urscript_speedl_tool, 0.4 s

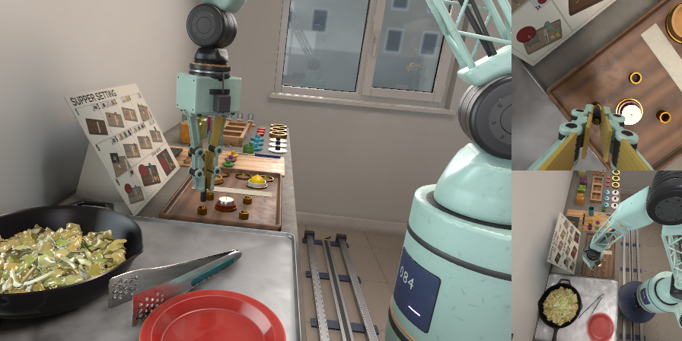R -96 292 874, 0 100 1, 76 -1 65, 12. Base. Camera 385, 2 28 96, 100 -9 0

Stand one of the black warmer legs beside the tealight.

speedl(in_tool([-0.007, -0.002, 0.007, 0.00, 0.00, 0.00]), a=5)
rq_move(243)
set_base([0.000, 0.000, 0.000])
